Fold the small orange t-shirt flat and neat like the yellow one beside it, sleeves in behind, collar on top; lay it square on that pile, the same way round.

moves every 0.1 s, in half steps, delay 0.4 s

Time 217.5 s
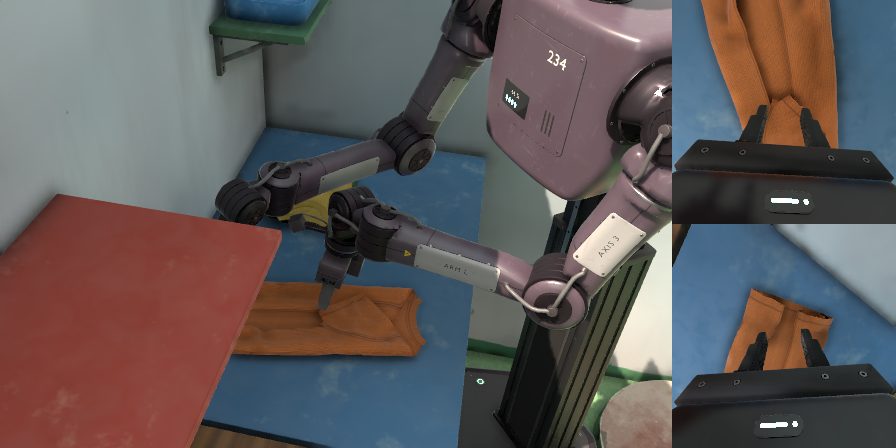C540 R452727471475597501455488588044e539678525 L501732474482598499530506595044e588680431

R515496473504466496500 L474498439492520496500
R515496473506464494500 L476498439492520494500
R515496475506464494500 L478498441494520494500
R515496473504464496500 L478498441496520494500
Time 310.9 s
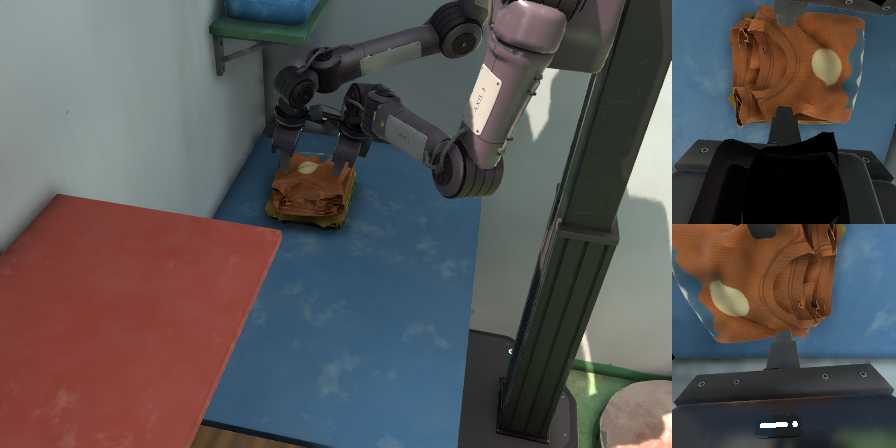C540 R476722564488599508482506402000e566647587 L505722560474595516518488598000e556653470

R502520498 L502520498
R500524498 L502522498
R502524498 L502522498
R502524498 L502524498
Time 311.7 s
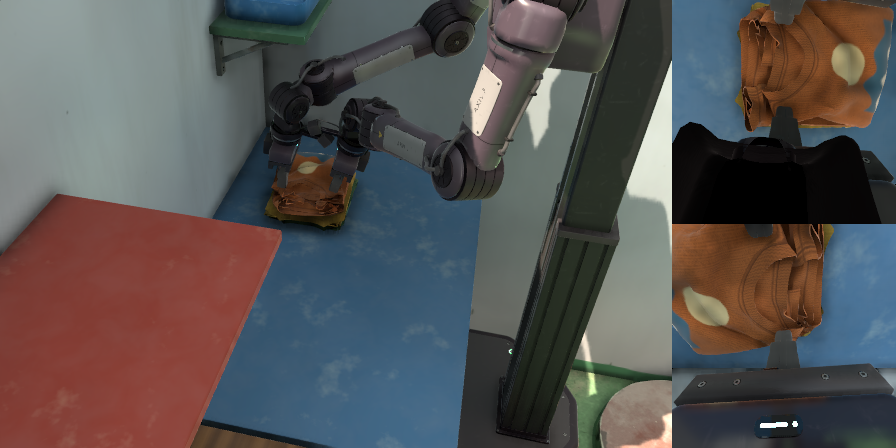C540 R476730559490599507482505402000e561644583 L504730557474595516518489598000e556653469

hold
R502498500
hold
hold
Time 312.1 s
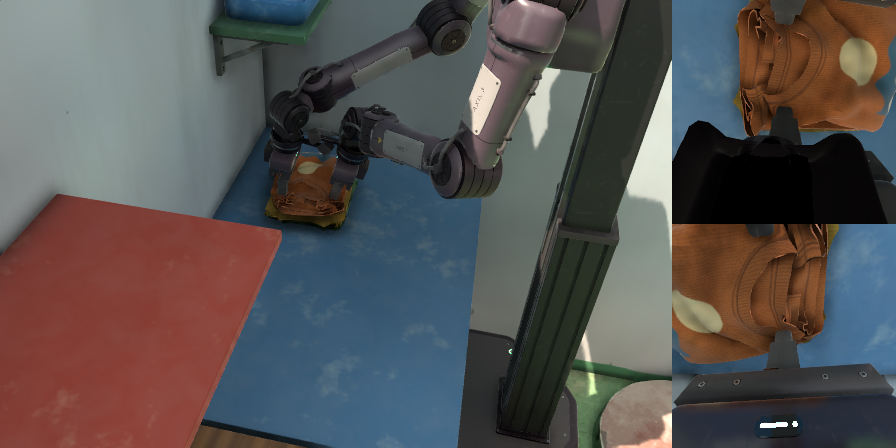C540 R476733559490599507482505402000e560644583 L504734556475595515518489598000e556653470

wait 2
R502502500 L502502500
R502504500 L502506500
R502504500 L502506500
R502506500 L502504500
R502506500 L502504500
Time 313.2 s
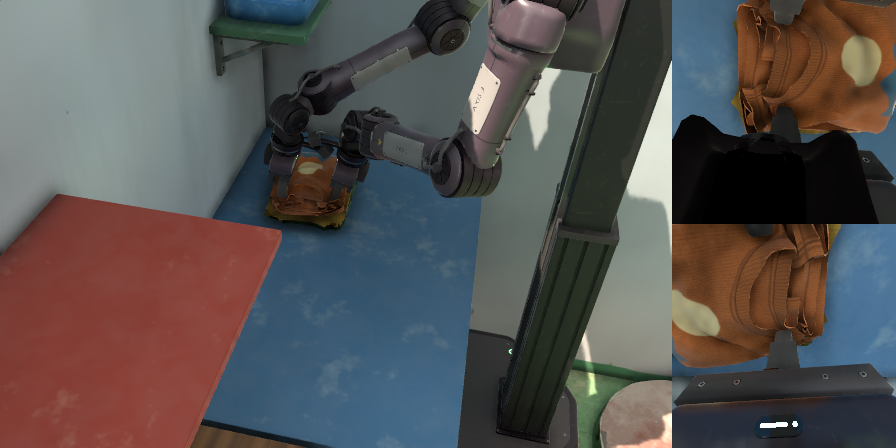C540 R475735559490599507482505402000e559643582 L505735556474595515518489598000e556653471

R504506500 L502506498
R502506500 L502506498
R502504500 L502506498
R502504500 L502506500
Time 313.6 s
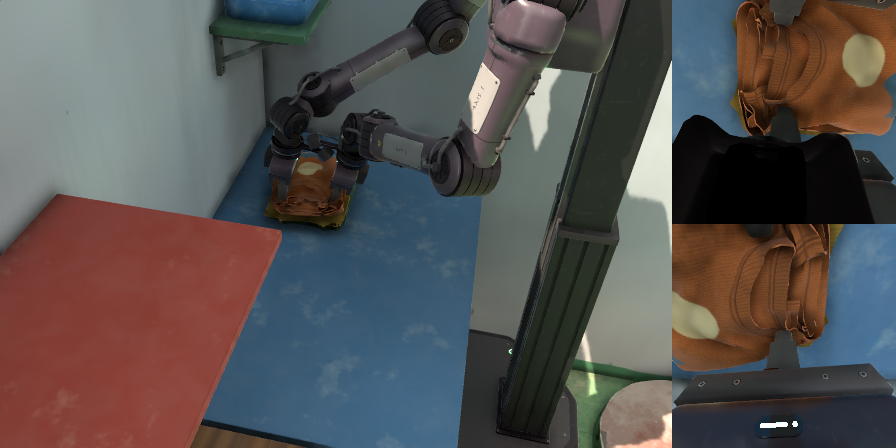C540 R475737559490599507482505402000e558642582 L504737557474595516518489598000e555653471

R502504500 L502506500
hold
hold
hold
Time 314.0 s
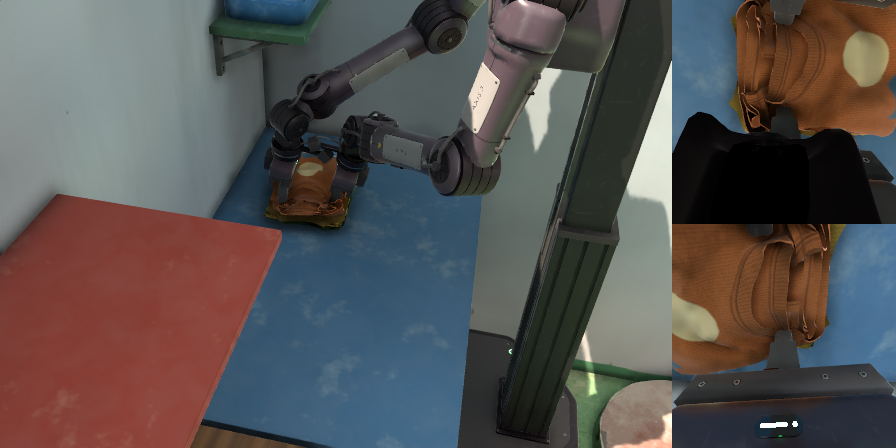C540 R476738559490599507482505402000e557642581 L504738556474595516518489598000e555653472

hold
hold
hold
hold
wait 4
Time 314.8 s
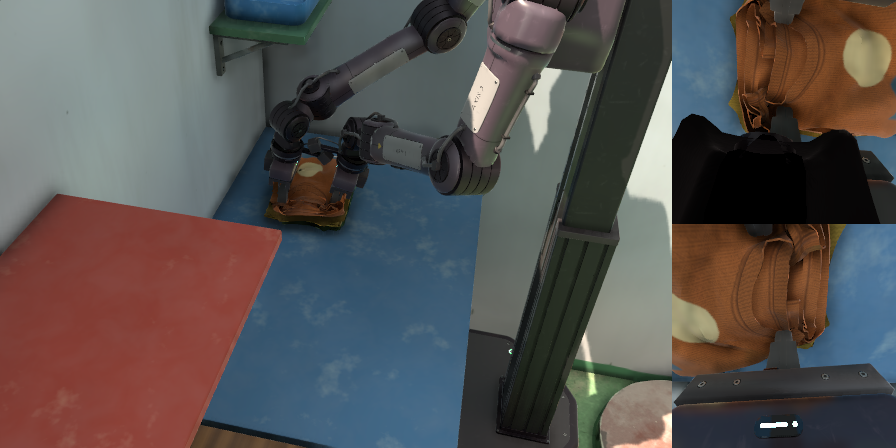C540 R475739559490599507482505402000e557642581 L505739556474595516518489598000e555653472

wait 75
L502496500498500500500
R502494498500500498500 L502494498
R502492496 L502494496
R500492496 L502494494500502498500
R500492494500502500500 L502494492
R500494492 L502496492
R500496492 L502496490
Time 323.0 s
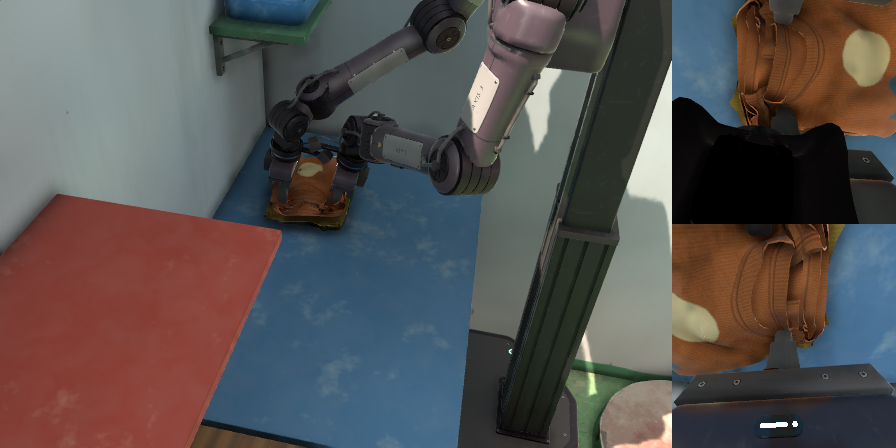C540 R475738559491599507482505402000e556641580 L505738556475596515518490598000e555653472

R500496492 L502496490
R498496490 L504498490
R500496490 L504500488
R500496492 L502500490
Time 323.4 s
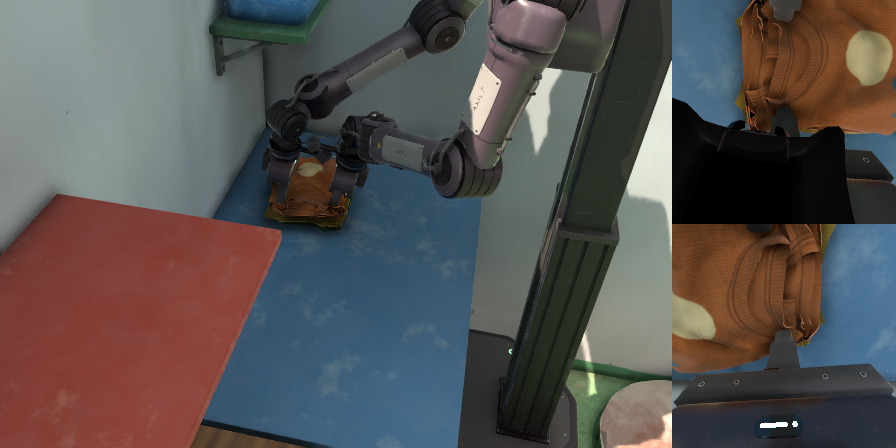C540 R475738558491599507481505402000e556641580 L505737555476596515519490598000e556653471

R502498494 L502498494
R502498498 L502498496
hold
hold
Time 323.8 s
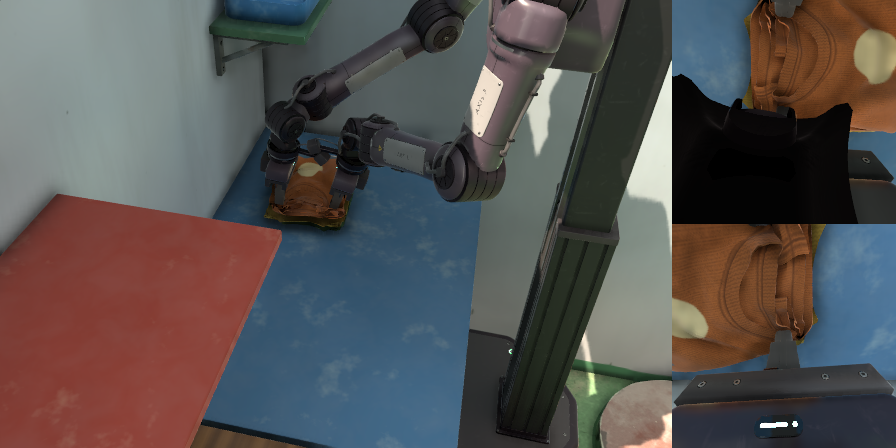C540 R474737556491599507481505402000e555640578 L505737552476596515519490598000e557653468

hold
hold
hold
L502498502
hold
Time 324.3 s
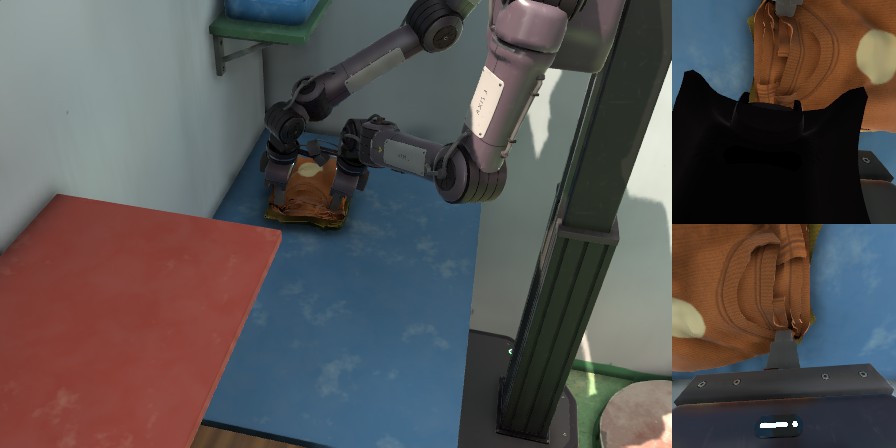C540 R474737555491599507481505402000e554640578 L505737551476596515519490598000e557653467

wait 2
R502494500 L502496500
R502490500 L502490500
R502484500 L504486500500498502500
R502480500500498500500 L504482500
R502476500 L502478498
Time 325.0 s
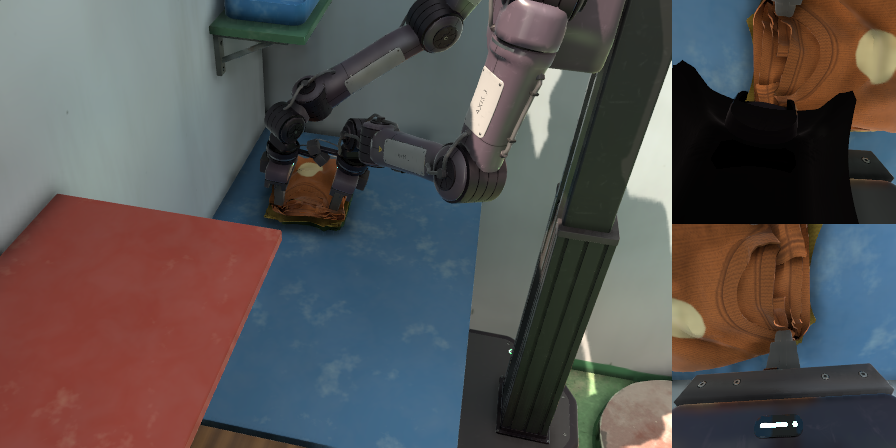C540 R474737555491599507481505402000e554640578 L505737552476596515519490598000e557653468

R502476500 L502476498
R504472500e514510501 L504472498
R502466500 L504464498
R502462500 L504458496
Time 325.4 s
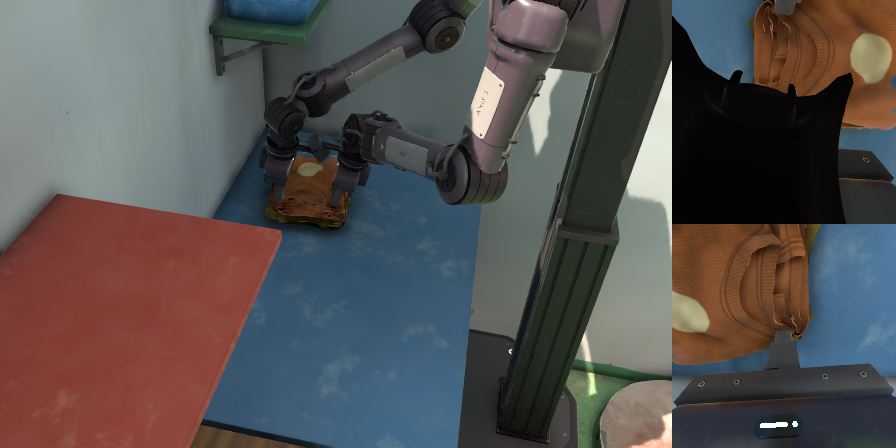C540 R474733555491599507482505402000e556641579 L505733551475596515518490598000e557653466

R502462502 L504458496
R502470502 L504466496
R502480500 L504476498
R502488500
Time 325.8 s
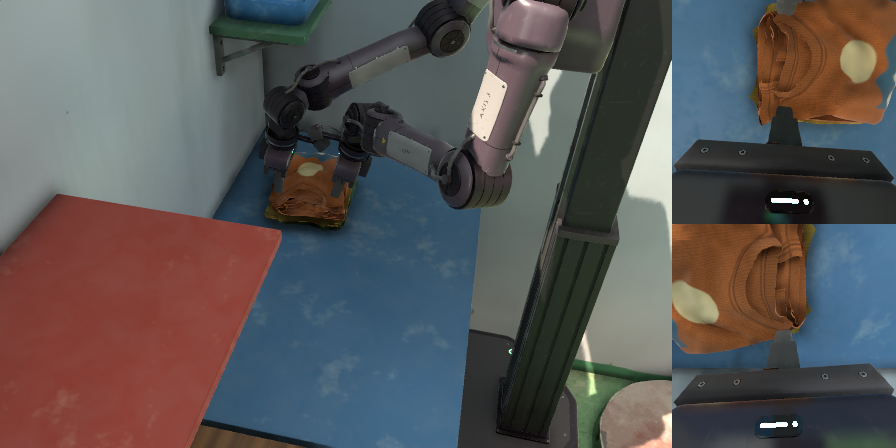C540 R474727555491599507482505402000e559643580 L505727551475596515518489598000e558653464

L502496500
hold
L502498500
R502498500500500502500 L502498500500500500534
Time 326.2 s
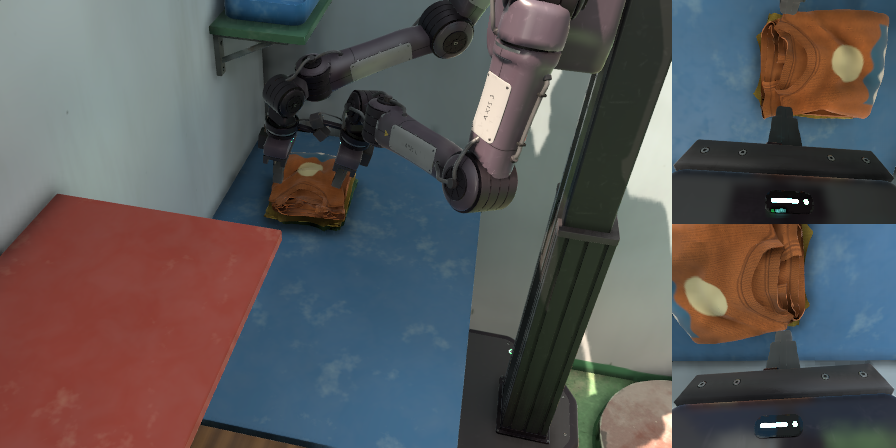C540 R474722555491599507482505402000e561644581 L506720550475596515518490598000e560653462

L504498500502498502500
L506498502504494502500
L510500500510490502500
L512500500514488503500e507496480
L514498499518484503500e509496474
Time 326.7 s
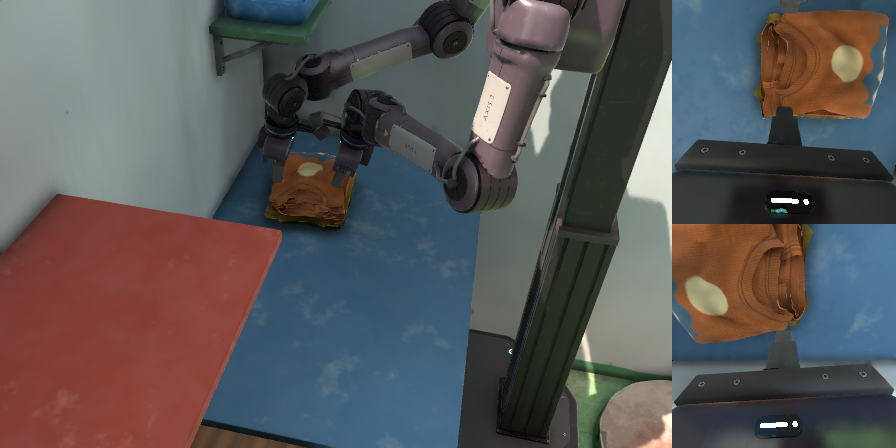C540 R474721555491599507482505402000e561644581 L506720550475596515518490598000e560653462

L516498501522480505500e515496473
L518498499524478505500e521496471
L520498501526476505500
L518498501528474505500
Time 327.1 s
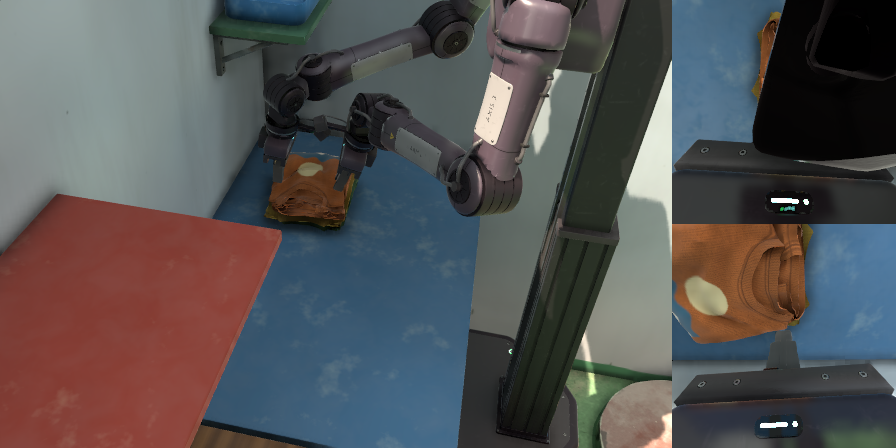C540 R474722555490599507482505402000e561644581 L508720550471593521510481598033e562652457

L518498501528474507500
L518498503526476507500
L516498501526476505500
L514500501524478505500
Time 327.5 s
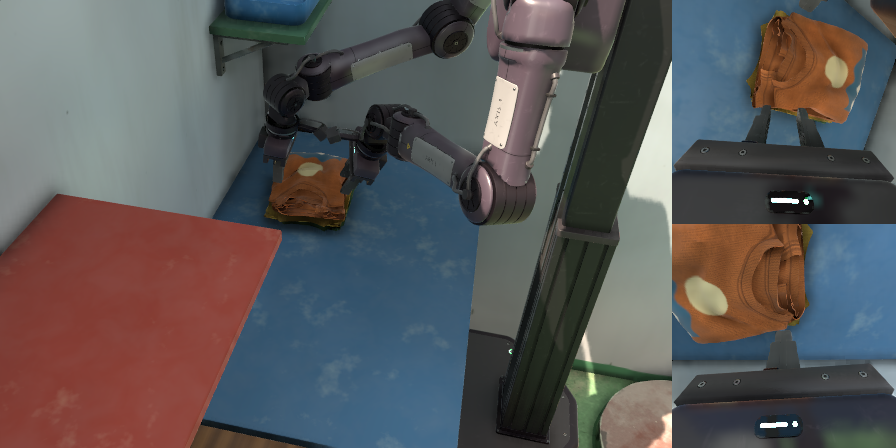C540 R474722555490599507482505402000e561644581 L511720550465588531496465594034e565652452

L512500502522480505500
L512500504522480505500
L510504504522480505500
L508506504522480505500
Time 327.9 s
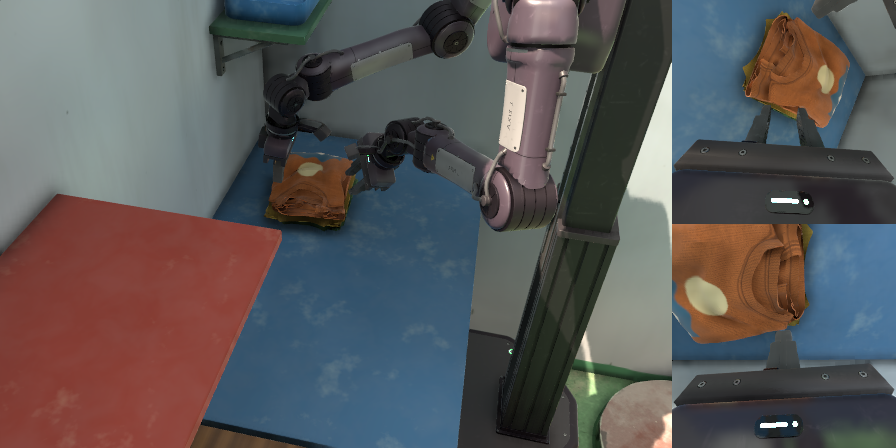C540 R474722555490599507482505402000e561644581 L514720551453578542479444580034e574651449

L508508504522480505500
L510512506522480505500
L508514508522480505500
L508514506520480503500
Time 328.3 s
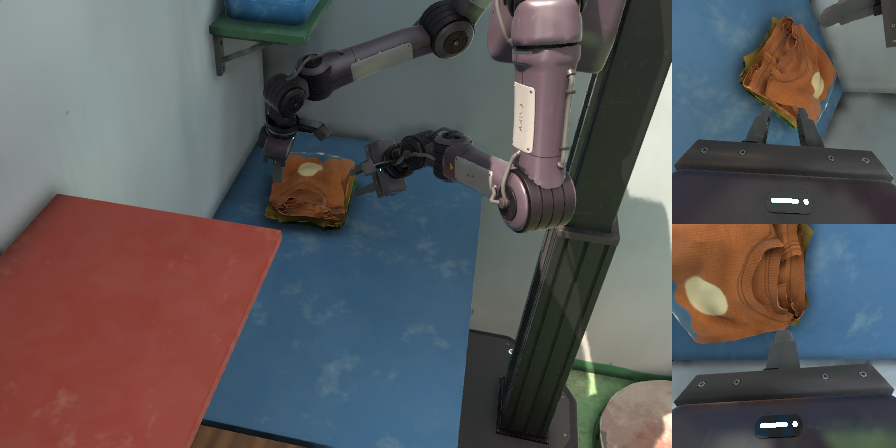C540 R474722555490599507482505402000e561644581 L516720551445570546471432568034e579651449

L508514506520482503500
L506514506520482505500
L506514506518484503500
L506512506514486503500e505504528
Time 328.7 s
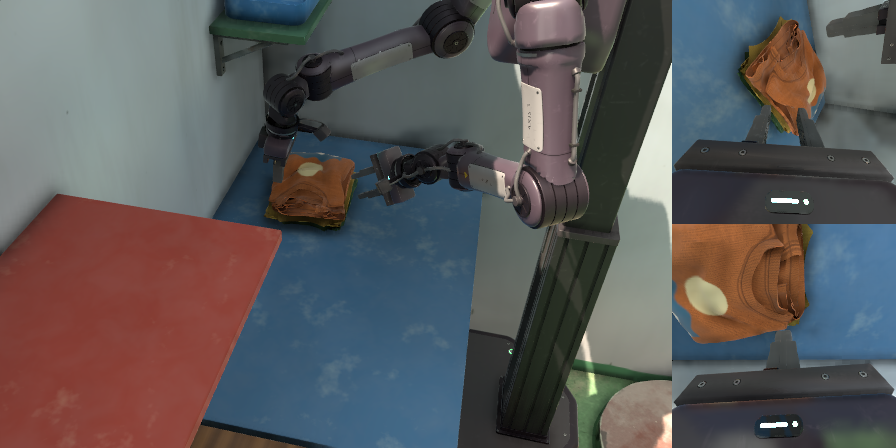C540 R474722555490599507482505402000e561644581 L518723552434558548464420548034e586651455

L504510504512488504500
L502508504508492502500
L502504502504496500500
L502502500502498500500
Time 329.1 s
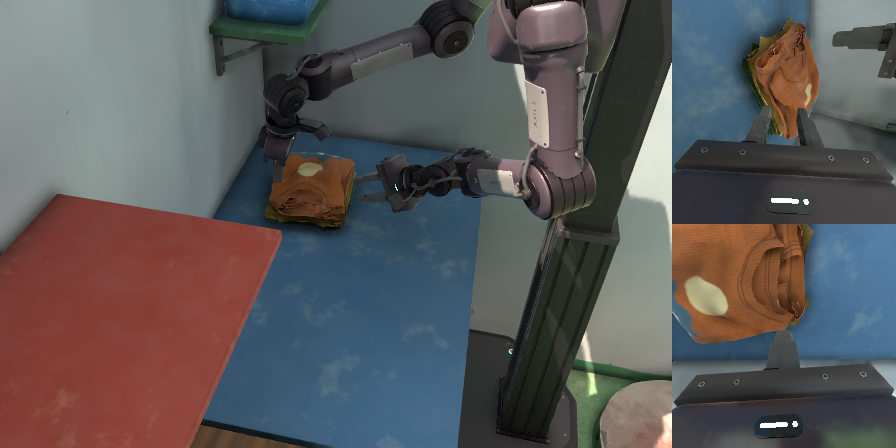C540 R474722555490599507482505402000e561644581 L519726554427550547461414532034e589652460

hold
hold
L502498500
L502498500500500500504
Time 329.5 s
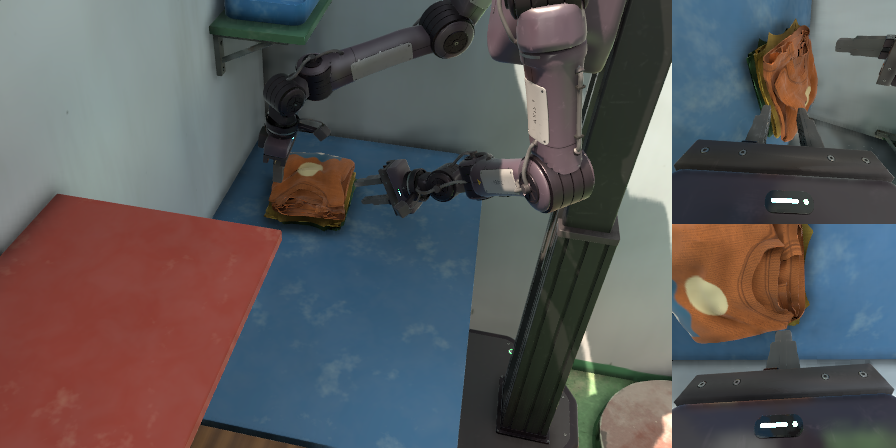C540 R474722555490599507482505402000e561644581 L519728554424546545460411524034e589652464

L498500504500498502500
L492500508502496504500
L485500517502496504500
L481502521502494506500
L479502525504492506500
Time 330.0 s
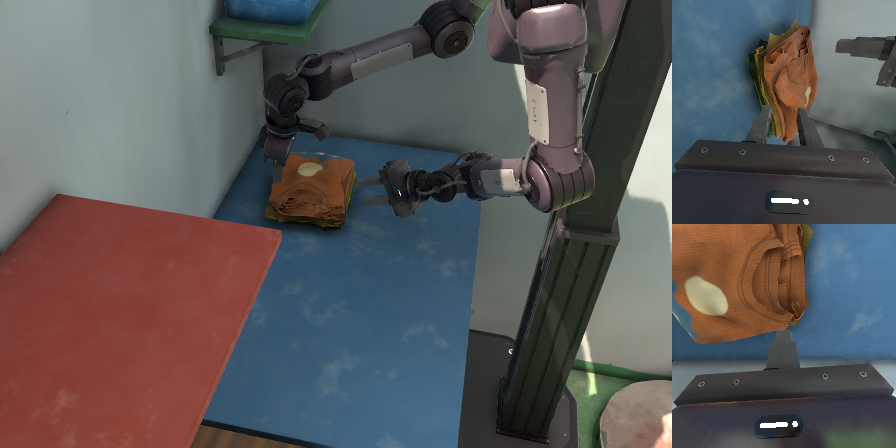C540 R474722555490599507482505402000e561644581 L519728554423546545460411523034e589652465

L477502523504492506500
L479502519502494504500
L483502515
L488504510500498502500
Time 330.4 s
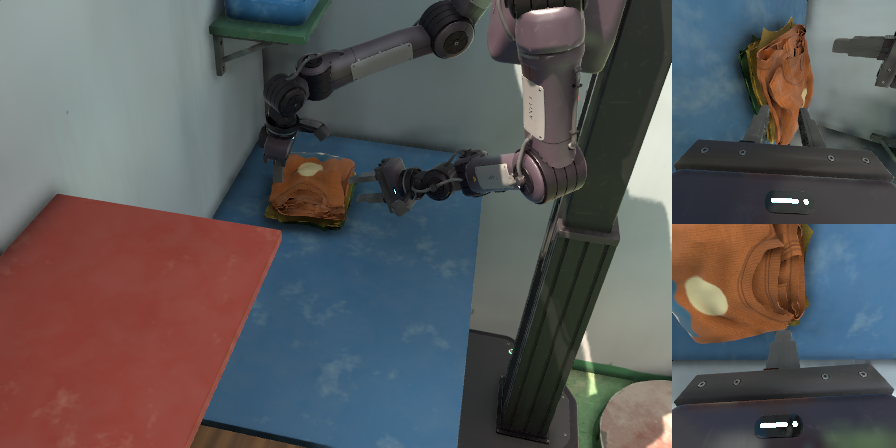C540 R474722555490599507482505402000e561644581 L515729558420542542463409520038e588653471

L490504506
L492504504
L494506502
L494506504
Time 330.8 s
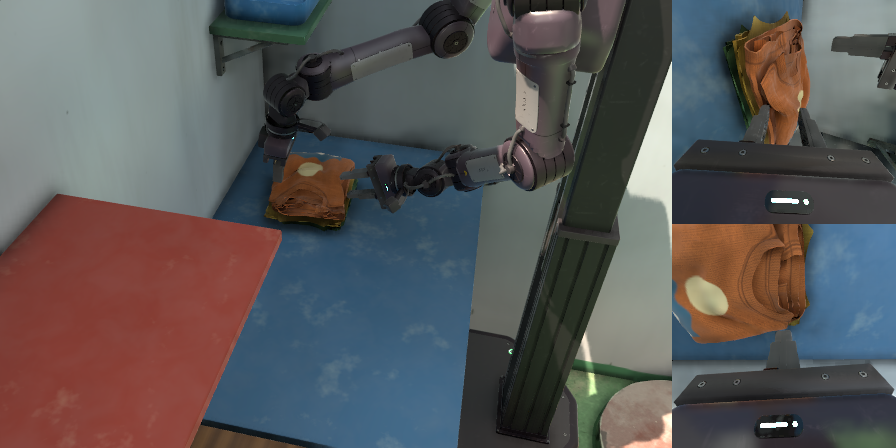C540 R474722555490599507482505402000e561644581 L511730562417539540465408517038e586653480

L494504504e480502507
L496502500e480502503
L498502498e486500501
L500500500
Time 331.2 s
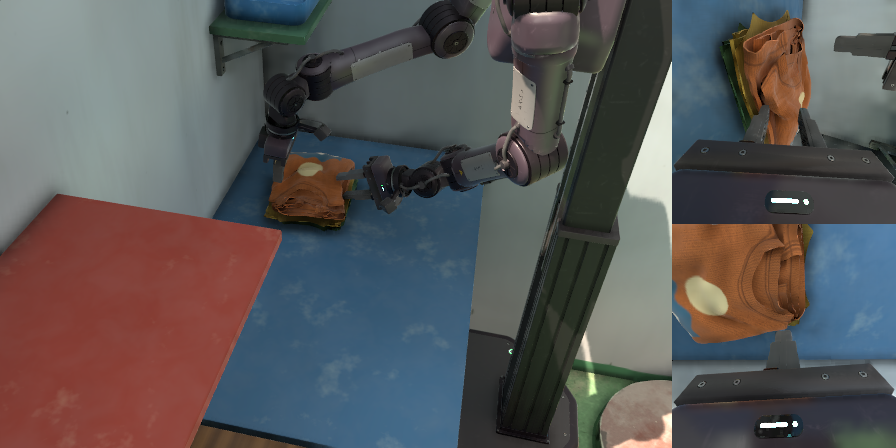C540 R474722555490599507482505402000e561644581 L508731564417539540465408517038e584653484

L502500500
hold
hold
hold
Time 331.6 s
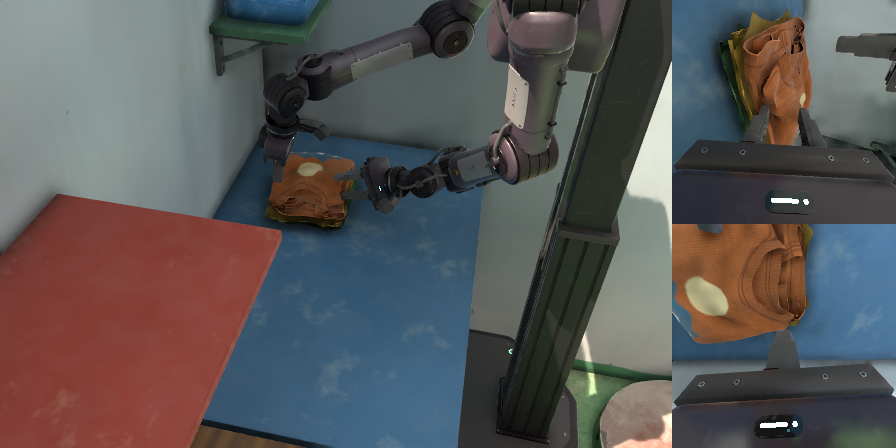C540 R474722555490599507482505402000e561644581 L508732564417539539465408517038e581653484

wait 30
Le486502499
Le472504495
Le466502495
Le464502497
Le464500499
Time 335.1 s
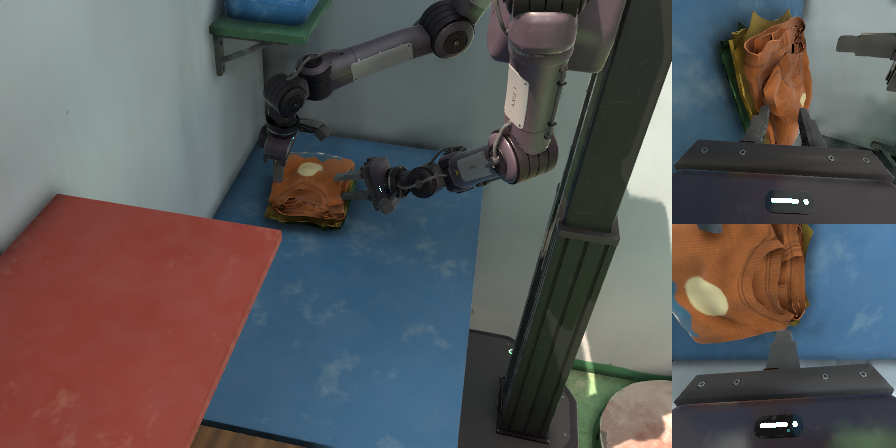C540 R474722555490599507482505402000e561644581 L508732564417539539465408517038e581653484

Le466500501
Le466498501
Le466498503
Le466496505
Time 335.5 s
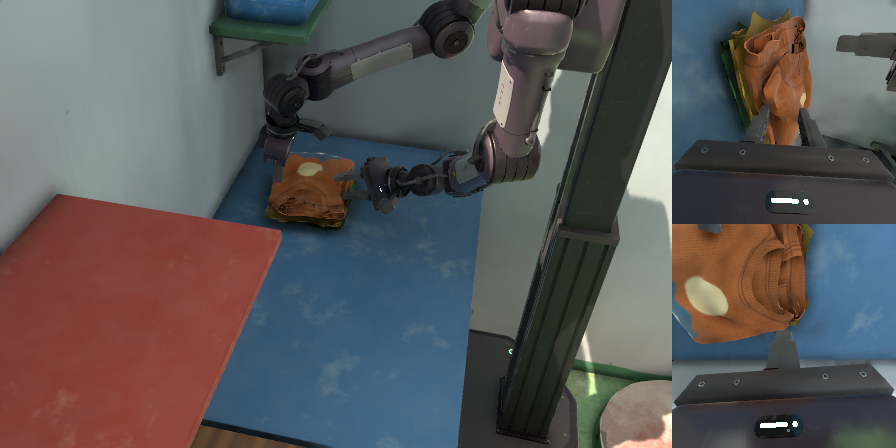C540 R474722555490599507482505402000e561644581 L508732564417539540465408517038e574654483

Le468496505
L502498502
L504500504
L508500508
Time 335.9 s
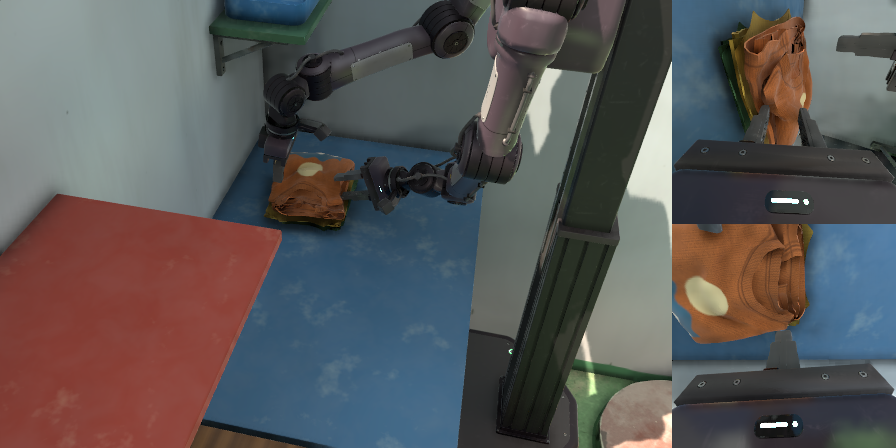C540 R474722555490599507482505402000e561644581 L508732564417539540465408517038e565654483

L508498510
L504498512502500500500
L500498512
L500498512e492496512
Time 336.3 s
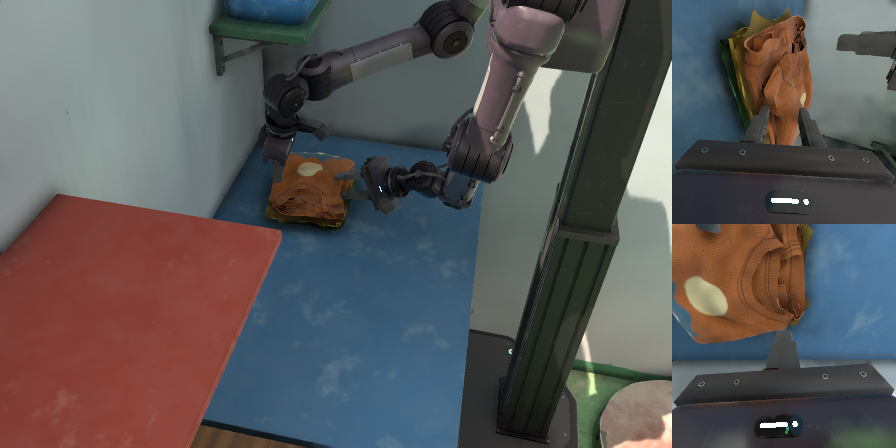C540 R474722555490599507482505402000e561644581 L508732565417539539465408517038e564653484

R502498498 L500498512e488494512
Le492496506
L502498502
hold
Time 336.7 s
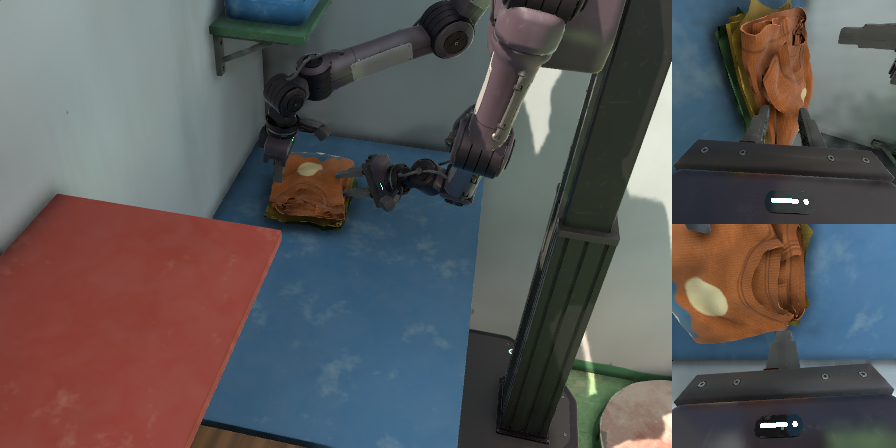C540 R474722555490599507482505402000e561644581 L509732567417539540465408516038e565653487

hold
hold
hold
hold
R502498500
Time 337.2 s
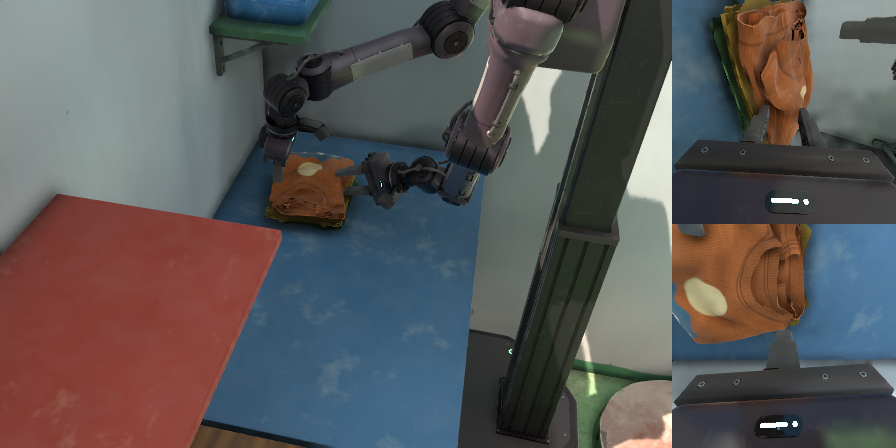C540 R474721555490599507482505402000e561645581 L508732569417539540465408516038e563653489

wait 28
L502498498500502500500
L500498496
L500498492500504500500
L500498488500504500500
L499498486500504500500
L497498486
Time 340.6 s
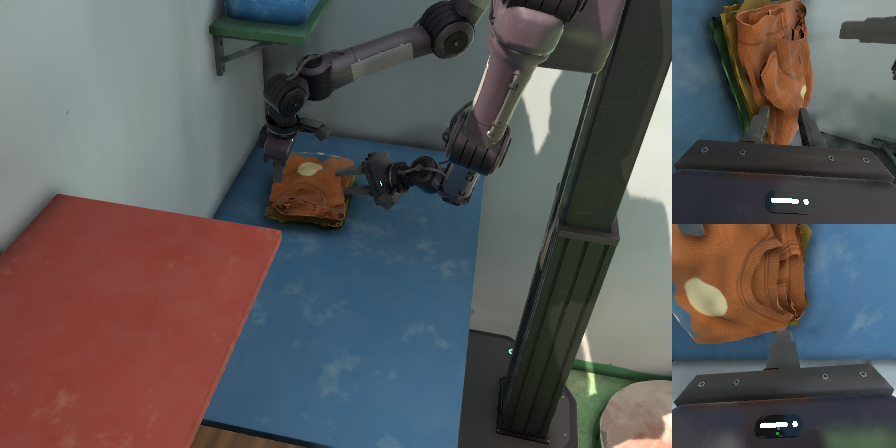C540 R474722555490599507482505402000e561645581 L508732568417539540465408517038e563653488

L497498486
L500496488
L500496490
L498496492
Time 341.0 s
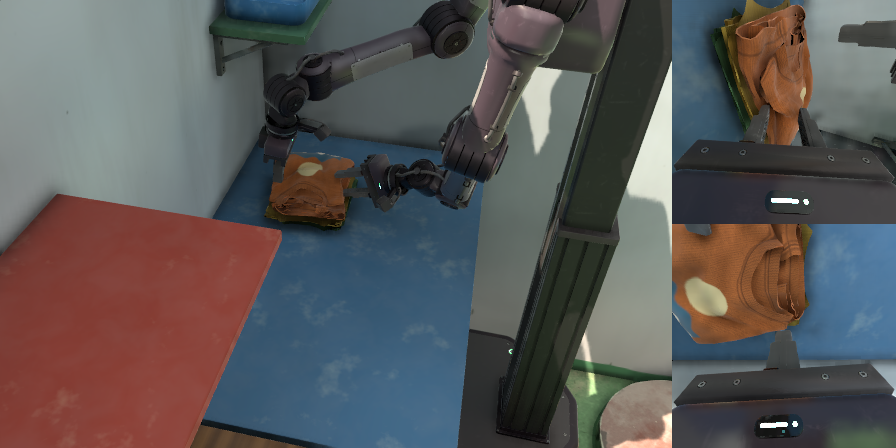C540 R474722555490599507482505402000e561645581 L508732566418539543465408518038e561653483

L498494494
L498494496
hold
L500498498
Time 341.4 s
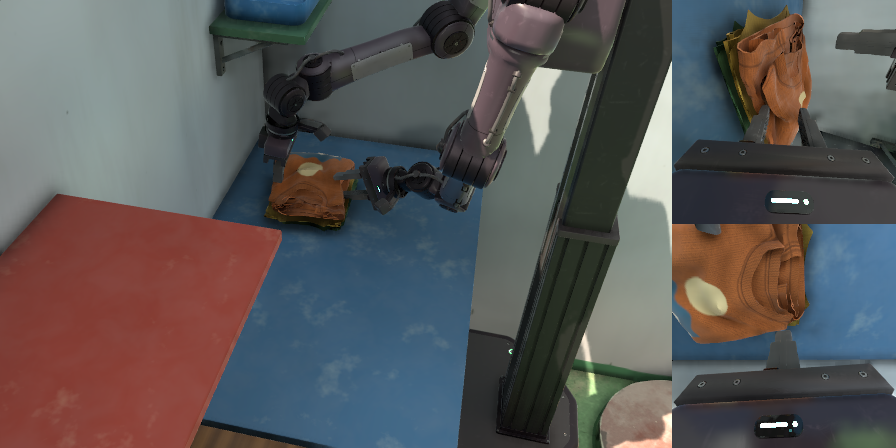C540 R474722555490599507482505402000e561645581 L507731564418539543465408518038e560653480

hold
hold
hold
L500500500
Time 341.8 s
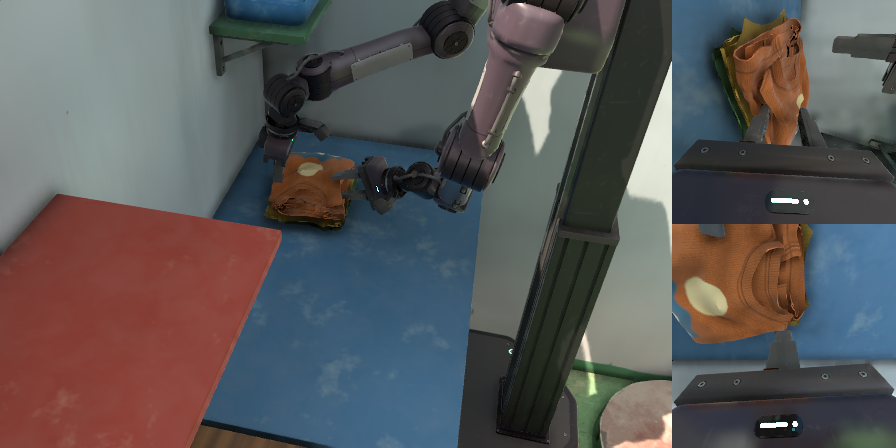C540 R474722555490599507482505402000e561645581 L507730563418539543465408518038e559653479

L496500502
L492500502
L492500500
L492500500
L490500500
L490500500
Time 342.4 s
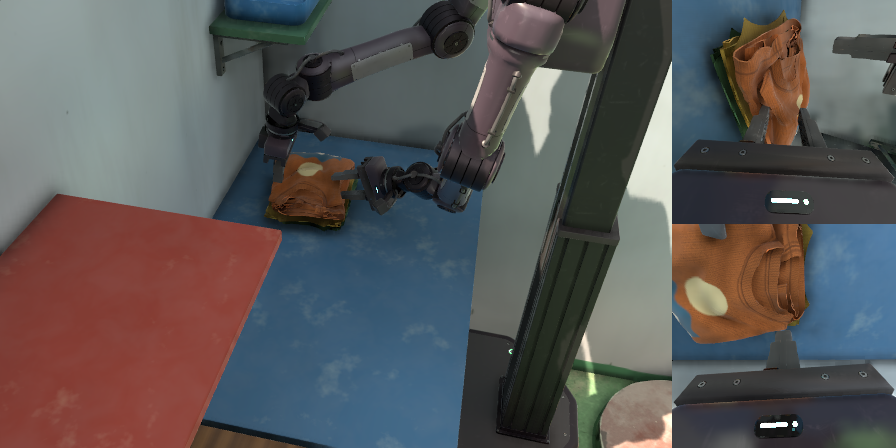C540 R474722555490599507482505402000e561645581 L506731563418539543465408518038e559653479

L492498500
L494498500
L496500500498500500500
hold
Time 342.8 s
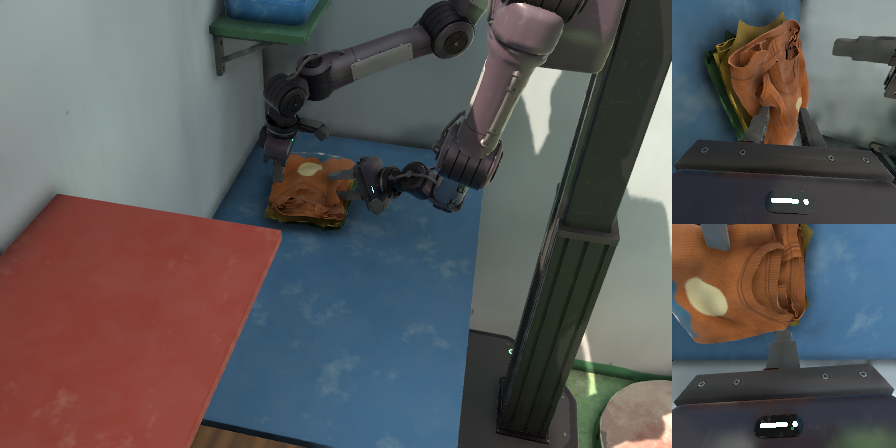C540 R474722555490599507482505402000e561645581 L503731563418539543465408518038e558653480

hold
hold
hold
hold
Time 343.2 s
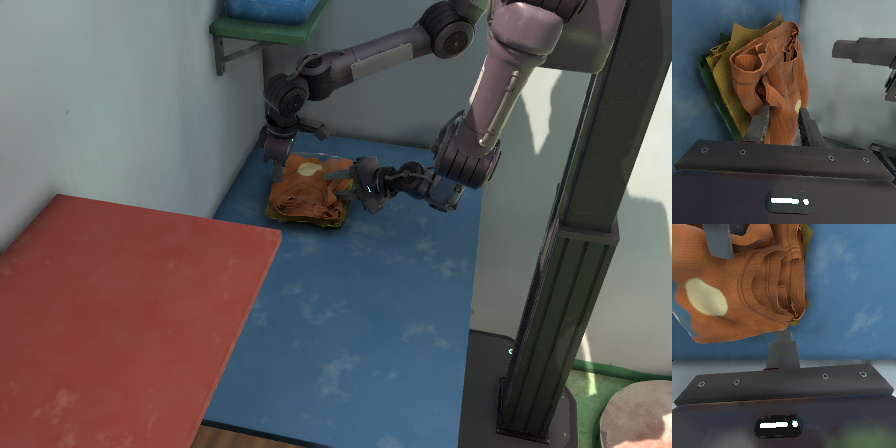C540 R474722555490599507482505402000e561645581 L502731564418539542465408519038e558653480

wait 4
L502500498500500500488
L502504498
L502506498
L502506500
hold
hold
hold
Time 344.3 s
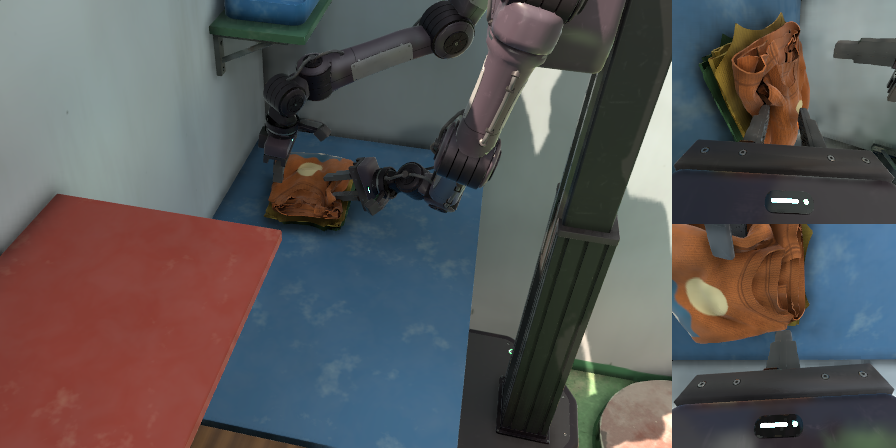C540 R474722555490599507482505402000e561645581 L502732563419539542465408519038e558653480

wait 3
L502502498500500500490
L504504498500500500490
L504506500500500500490
L502504500
L502502500500500500490
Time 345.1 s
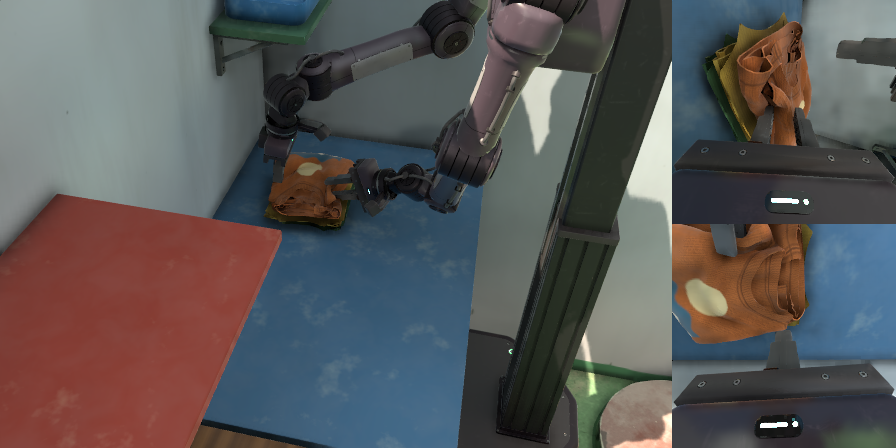C540 R474722555490599507482505402000e561645581 L502733563419540542465408519026e558653481

hold
hold
hold
hold
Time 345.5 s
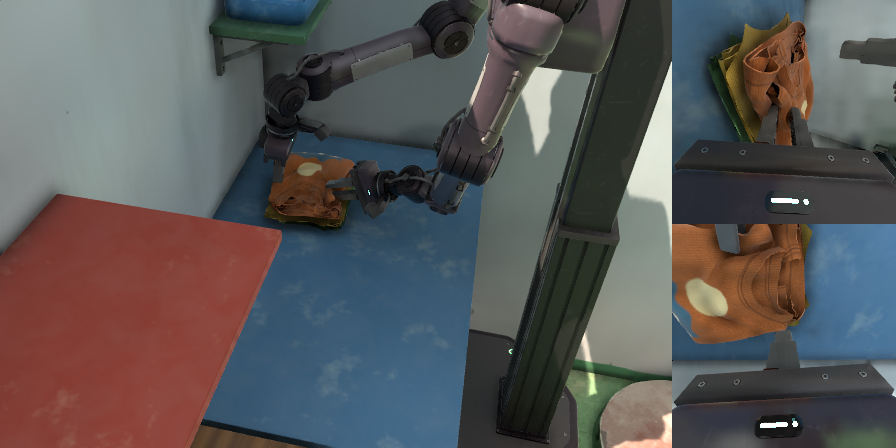C540 R474722555490599507482505402000e561645581 L502734563419540542465408519016e559653482

hold
L502500498500500502493
L502502498500500502493
L502504500500500500493
L502504500
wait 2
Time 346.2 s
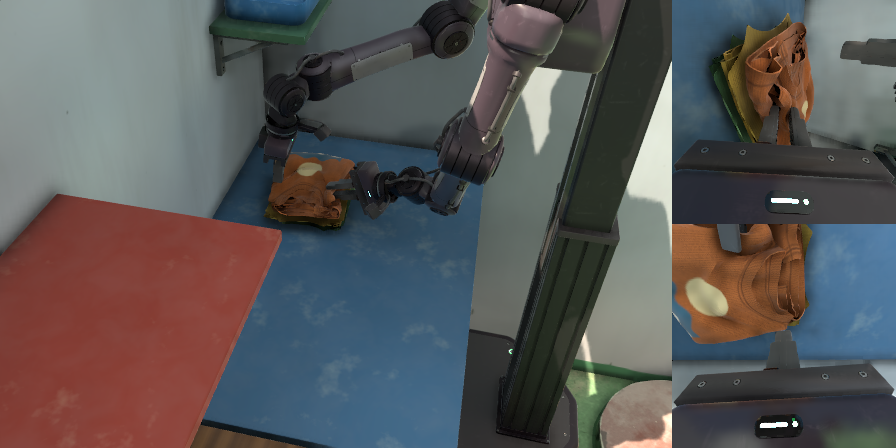C540 R474722555490599507482505402000e561645581 L502734563418539542466408519014e560653483

hold
hold
hold
L500500498
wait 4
